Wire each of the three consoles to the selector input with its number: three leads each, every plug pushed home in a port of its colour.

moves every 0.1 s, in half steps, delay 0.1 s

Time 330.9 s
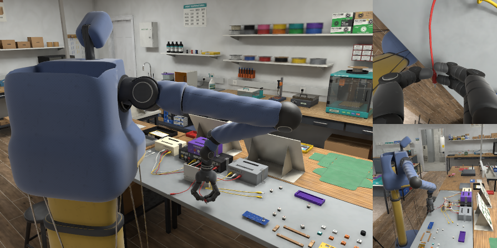C518 R521711585495600493599506509003t500485658i515506660m485514661e594581522

R505428534488512505500i500498499
R506426536490512503500i500497499
R503444526492510501500t500503499m500496498
R499466514496508500500
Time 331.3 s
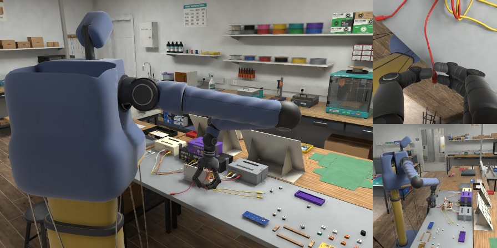C518 R523696593492599487600509501002t500485658i515506660m485514661e594583525

R499476510496506500500
R499478508496506500500i500498499m500497499
R499478510498506500500t500502499e503484506
R499478510498506500500e505472510
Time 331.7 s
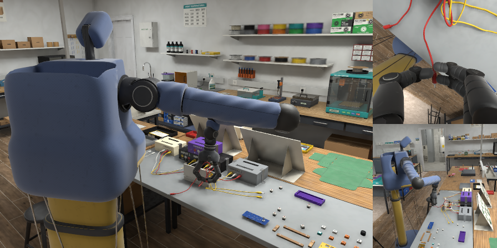C518 R523691595490598484599509495002t500485658i515506660m485514661e594583526

R499478510498504500500e505468514
R499480508498504500500e504468516
R499484506498504500500e503472510
R496488504498504500500e504474504
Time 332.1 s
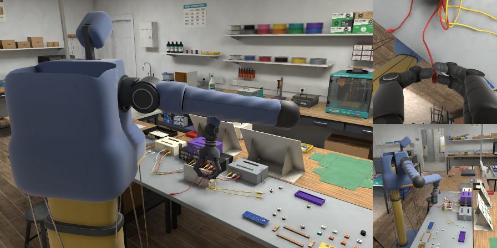C518 R524687597490598483599509492002t500485658i515506661m485514661e595579529

R496490502e502480504
R498488502500502500500e502480498
R498488502500504500500e502476498
R496488502498504500500e503476506
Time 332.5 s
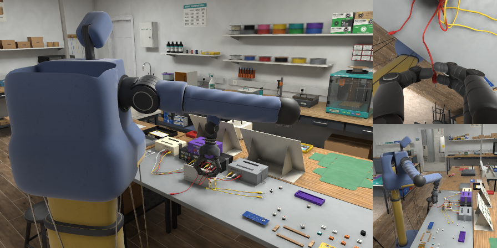C518 R524685598489598483599509489002t500485658i515506661m485514661e595577530

R496488504
R498488504500504500500
R498488504e500482500
R498488502498504500500e502482500
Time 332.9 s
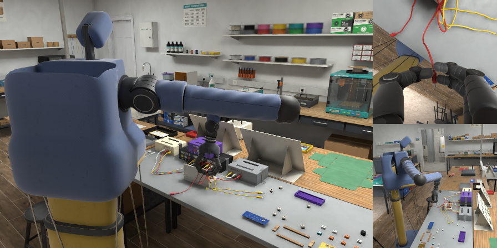C518 R524683599489598483599509487002t500485658i515506661m485514661e596575531

R498488502e502480500
R498490502500502498500e502482500
R498490504500504498500e502484502
R496488504e502484500
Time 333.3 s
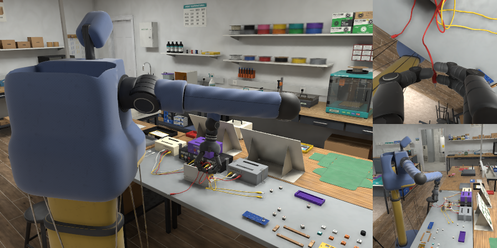C518 R524681600489598482598508485002t500485658i515506661m485514661e596573533

R498486504498504500500e502484498
R498488502e502486498
R496490502498502500500e502488498
R496490502500504500500e502488498
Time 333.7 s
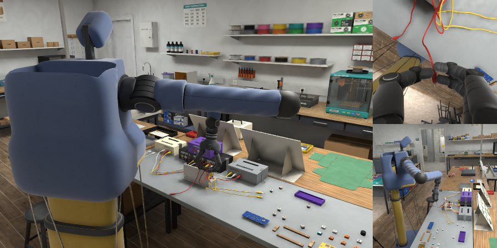C518 R525679601489598481598508482002t500485658i515506661m485514661e596571534

R498490502500504500500e502486496
R498488504500504500500e502486498
R498486504e502486498
R498488502498504500500e502490498
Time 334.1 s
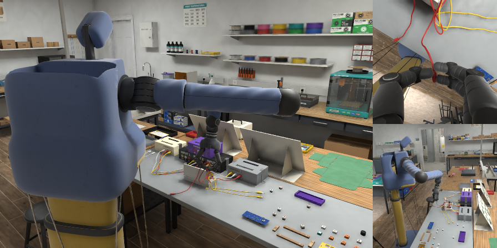C518 R525677602488597481598508479002t500485658i515506661m485514661e596569535

R498490502e502492498
R496490502500504498500e502492498
R496488502500504498500e502490498
R498488502498504500500
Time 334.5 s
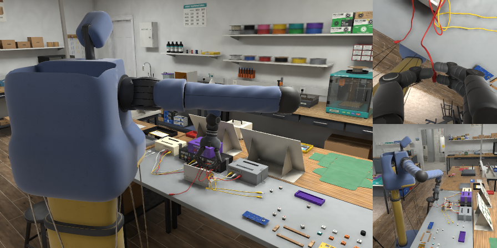C518 R525675602488597481597507476002t500485658i515506661m485514661e596567536

R498488502
R498490502500502500500
R496490504500504498500
R496488504
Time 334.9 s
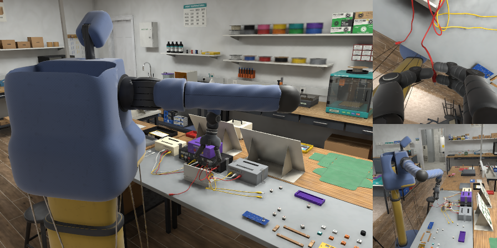C518 R525674603487597480596507474002t500485658i515506661m485514661e597567537

R498488502498504500500
R498488502498504500500
R498490502500504500500
R498490504500504498500
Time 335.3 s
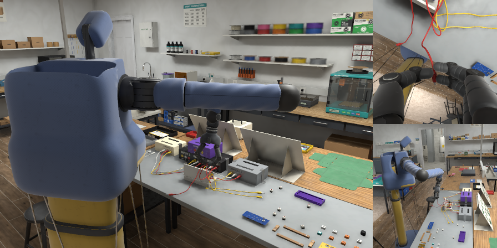C518 R525671604487597480596507471002t500485658i515506661m485514661e597565537

R498488502
R496486504498504500500
R497482506498508500500
R499478508498510498500
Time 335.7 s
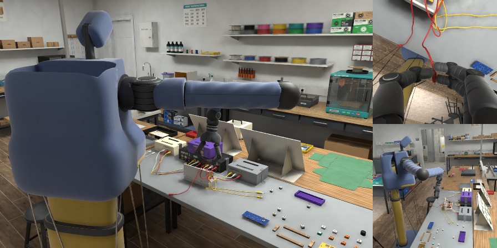C518 R525669605487597479595506468002t500485658i515506661m485514661e597563539

R499474508498510498500
R497474508498510498500
R497474510498510498500
R497476510498508498500e499466506
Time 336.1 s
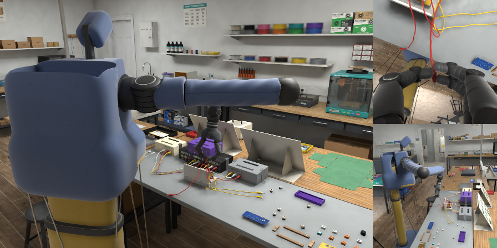C518 R525665608486597479592504461002t500485658i515506661m485514661e597558541

R497472510496510498500e501464508
R498456518496516498500e497456510
R496442524496522496500e495452515
R495432529494528497500e495448515
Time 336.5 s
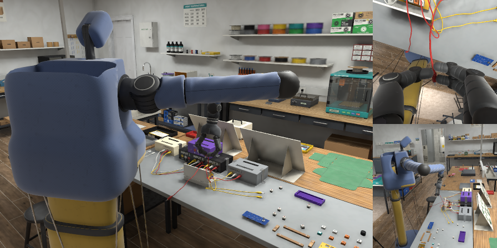C518 R525659611486597478588503453002t500485658i515506661m485514661e596549544

R491424533493532495500e496446517
R487422533493534495500e492448519
R483420534493534495500t500503499e492448519
R479422532493534495500i500497498m500497498e490450521
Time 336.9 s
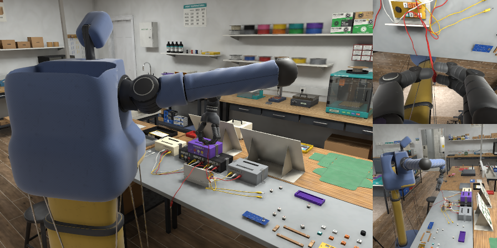C518 R524642618484596478574497433002t500485658i515506661m485514661e594536550

R477422532495534494500e490454517
R473422535495532494500t500503499e492458517
R469424535497532494500e488458521
R466428538497534494500e488456519
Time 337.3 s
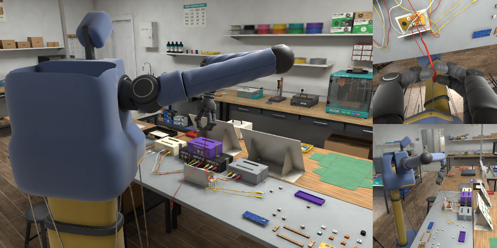C518 R519626626483596479554491416002t500486658i515506661m485513661e591524555

R460432540500534496500e484456522
R456438543500534496500m500496498e483456526
R452446547500534496500e481458534
R447454554500534496500e480460540
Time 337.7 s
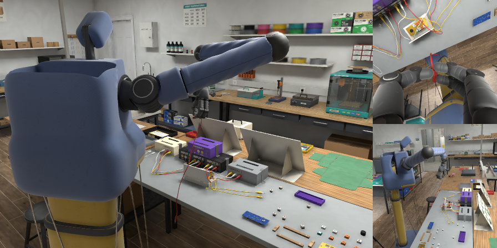C518 R511612635483597483530489405002t500486658i515506661m485513661e586512563

R444464558502536496500e477462547
R444474558502536496500e475466549
R442482558502534496500
R440486560502534496500
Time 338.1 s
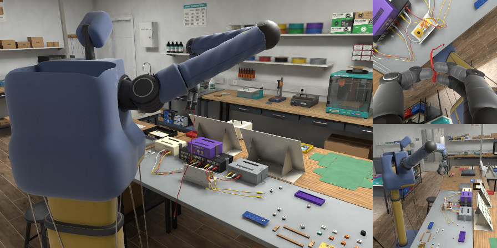C518 R499605649483598487503488401002t500486659i515506661m485513661e579501576

R440492562500534498500
R447496554500530498500e475484553
R471498529502518500500
hold
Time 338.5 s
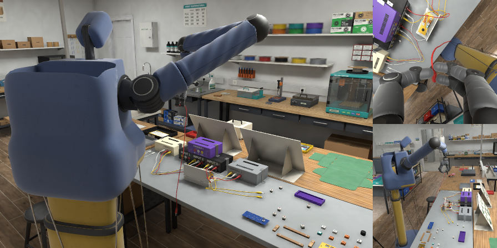C518 R488604661484598490480487403002t500486659i515506661m485513661e573496588

R499498494m500497498
Rt500502499
Rm500497499
hold
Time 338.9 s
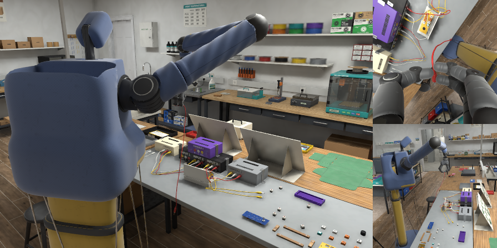C518 R488604661483598492479488403002t500485659i515506661m485513661e573497588

R494498503
hold
hold
hold
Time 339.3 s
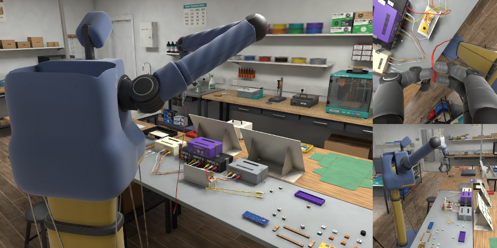C518 R487604662483598492479488403002t500485659i515506661m485513661e573497588

hold
hold
R489488507502512496500
R480478516501526492500
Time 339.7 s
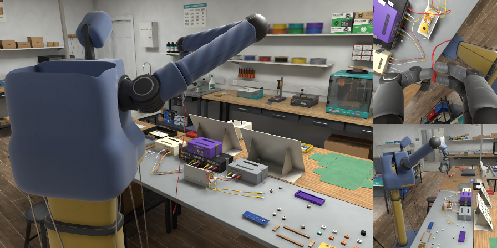C518 R487604662483598492478488403002t500485659i515506661m485513661e573496589

R470470525501530490500
R467464533501530492500
R462460540501528494500t500503499m500497498e465466532
R458458544501528494500e457462536
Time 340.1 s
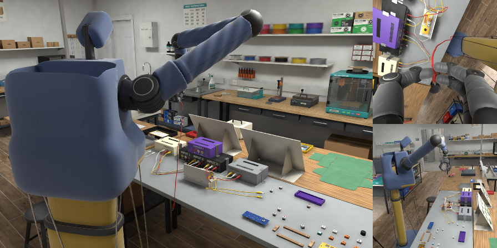C518 R482597669488599496456491411002t500485659i515506661m485513661e565489596

R455458551501530492500
R453462555501530494500t500504498
R449468557501528494500
R448476560501528494500m500496498e445478556
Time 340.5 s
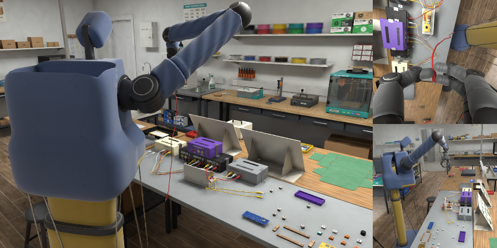C518 R472589681493600499437494423002t500486659i515506661m485513661e553481607

R442488564502528496500e440482562
R439498569502528496500
R439512570502528496500
R441524570500528496500
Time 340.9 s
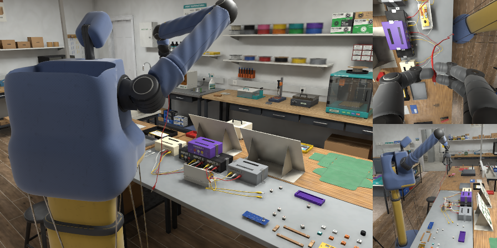C518 R460588696497600500421497438001t500486659i515506661m485513661e538478623

R442534566500528498500e443520574
R444542562502528498500e447526570
R449550557504528498500e453534569
R453558553502526498500e456542567
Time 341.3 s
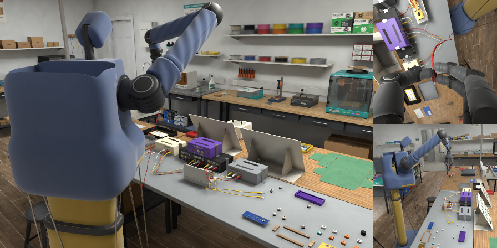C518 R448597711499600499410499457001t500486659i515506661m485513661e525483640

R457568549502526500500e462550564
R462576544502528500500e468556560
R469580535502528500500e477560555
R476586524502526500500e487564550
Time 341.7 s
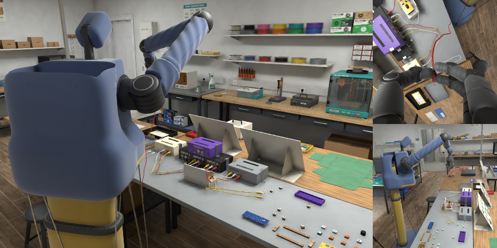C518 R440612722500600499403500477001t500486659i515506661m485513661e516494653

R487590515504528500500e496568543
R495594509504528500500e507568533
R502594500506530501500e515570527
R509592493506532501500e522570522
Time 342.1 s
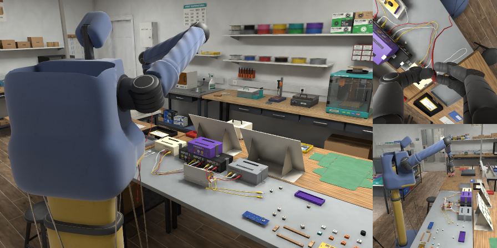C518 R437633726500600500400500498001t500486659i515506661m485513661e516507661

R517592486506532499500e528568515
R522590484508532499500e529566511
R528586479508532499500e537564504
R534582474508534499500e538562500
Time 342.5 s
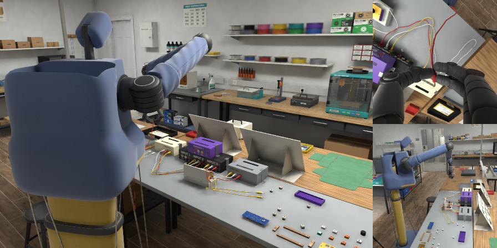C518 R442654724501600504403500523001t500486659i515506661m485513661e522521663

R541580470510534497500e538558496
R547576467510532497500e539552492
R549570469508530497500
R553566469508528495500
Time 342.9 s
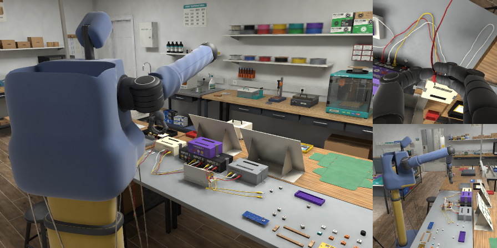C518 R452671718505599510412499547001t500486659i515506661m485513661e530532662

R557566468508526495500t500503499m500497498
R561564470508526495500m500496498
R564562475506524495500m500497498e552576477
R564564479506520495500t500502499e554578472
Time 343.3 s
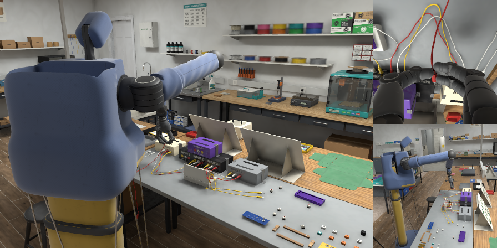C518 R466686712510599514423499564001t500486659i515506661m485513661e539545658

R565566485506518495500e538562478
R559566492504514496500e526548483
R552562501502510498500e519544488
R543558510502506498500
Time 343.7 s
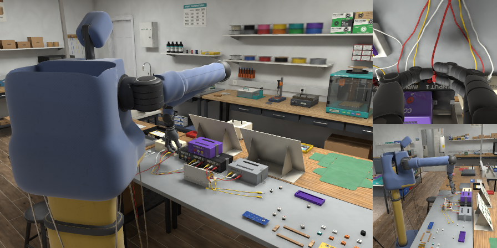C518 R480702709514598514432499573002t500485659i515506661m485513660e546556654

R534550515
R528544517t500503498e522564482
R520538516502500500500e520562482
R516530515
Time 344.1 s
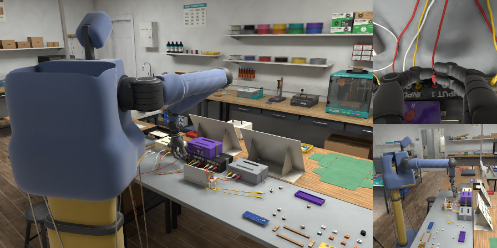C518 R487713713515598514433500574002t500485659i515506661m485513660e549567652

R507520513
R503514508
R500504504t500502499
hold
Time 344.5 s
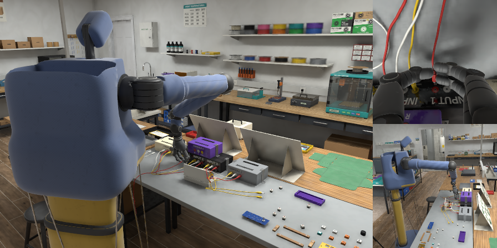C518 R489718716515598515433499574002t500485659i515506661m485513660e548570652

hold
hold
hold
hold
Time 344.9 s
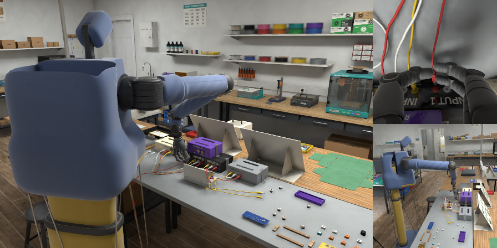C518 R490718716515598515433499574002t500485659i515506660m485513660e548570652

R500496496
hold
hold
hold
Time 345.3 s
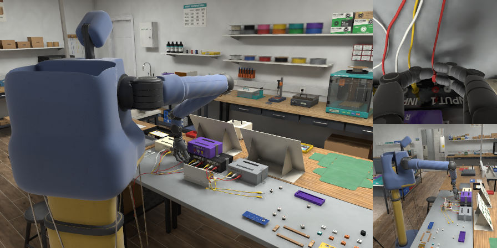C518 R490718716515598515433499574002t500485659i515506660m485513660e549570652

hold
hold
hold
hold
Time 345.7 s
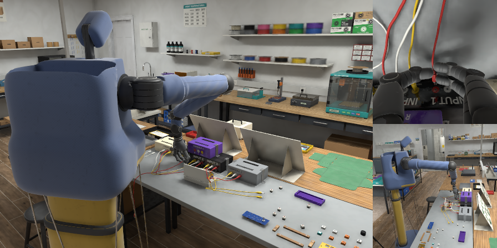C518 R490718716515598515433499574002t500485659i515506660m485513660e549570652

hold
hold
hold
hold
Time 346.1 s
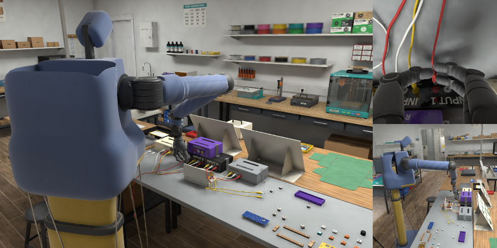C518 R490718716515598515433499574002t500485659i515506660m485513660e549570652

hold
hold
R503496506
R507496511502498498500
R509496511
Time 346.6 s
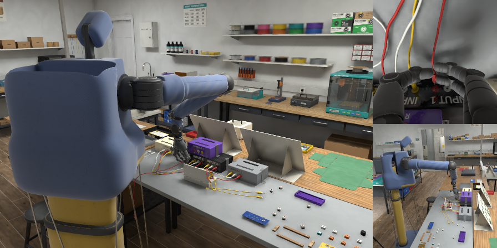C518 R491718717515598516432499574002t500485659i515506660m485513660e549570652

R507498507
R505496506
R503496506
R503496506
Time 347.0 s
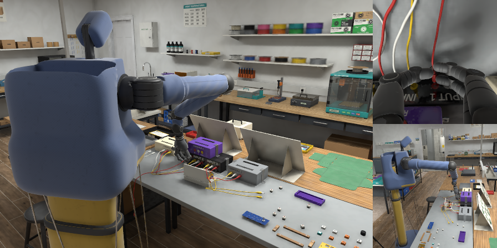C518 R492718719516597516432499574002t500485659i515506660m485513660e549570651

R502498504
hold
hold
hold
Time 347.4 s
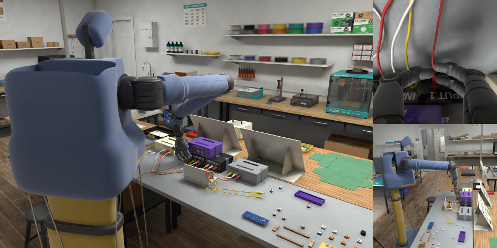C518 R493718720516597516432499574002t500485659i515506660m485513660e549570651

hold
hold
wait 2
R500496500
Rt500505498i500496498m500496498
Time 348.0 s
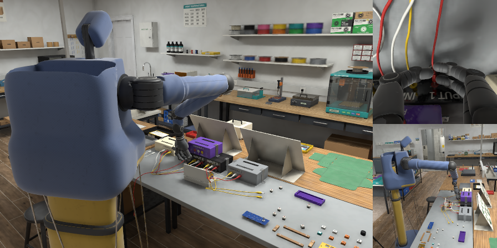C518 R493718720516597516432499574002t500485659i515506660m485513660e549570651

R500496500t500507496i500494497m500494497
R500496502t500511494i500492495m500491495
R502496504t500513492i500490494m500489494
R507498505t500514491i500489493m500488493
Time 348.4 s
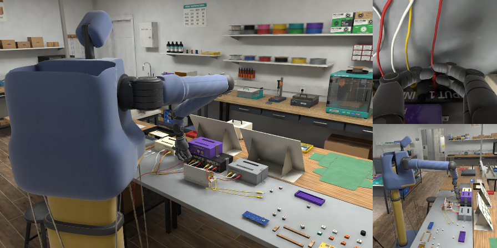C518 R493717720516597516432499573000t500486659i515504660m485513660e549570651

R509498509t500515490i500488492m500486492
R509498509t500517489i500487492m500484492
R511498511
hold
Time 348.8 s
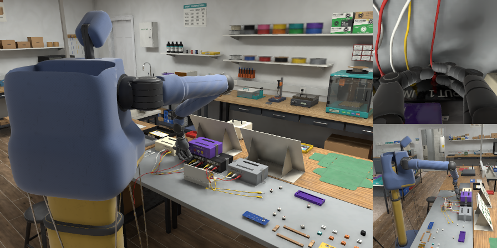C518 R494718721516598516432499573000t500486659i515503660m485513660e549570651

hold
R504496504e494496505
R500496500e498498502
R498496498e500502500
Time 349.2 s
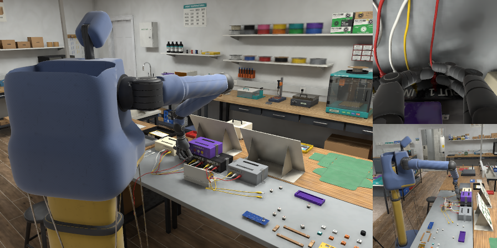C518 R495718722516597516432499573000t500486659i515503660m485514660e549569652

R498496496
hold
hold
Rt500517489
Rt500512492i500494495m500488494
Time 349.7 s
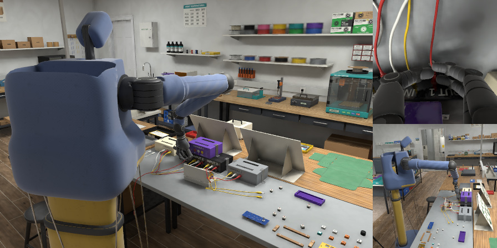C518 R495717722516597516432499573000t500487659i515503660m485514661e549569652

Rt500502497i500505498m500497497
Rt500495500i500513500m500503499
Rt500494500i500514500m500504499
Rt500493501i500512501m500505500
